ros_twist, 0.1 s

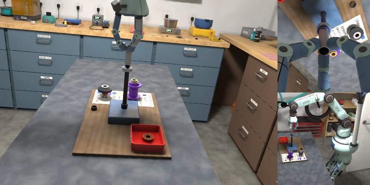R 563 94 1108, -1 0 -100, -59 81 0, 13, tips 0 -13 146, 12 7 146, -14 8 146. Base. Camera 606 -622 1271, 0 92 -40, 99 4 9

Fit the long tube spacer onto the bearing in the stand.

twist: {linear: {x: 0.001, y: -0.001, z: -0.004}, angular: {x: 0.00, y: 0.00, z: 0.00}}
gripper: {position: 0.000}
thumb: {thumb_x: 0.000, thumb_y: 0.000, thumb_z: 0.000}
index: {index_x: 0.000, index_y: 0.000, index_z: 0.000}
middle: {middle_x: 0.000, middle_y: 0.000, middle_z: 0.000}
cmd_vel: {linear: {x: 0.000, y: 0.000}, angular: {z: 0.00}}
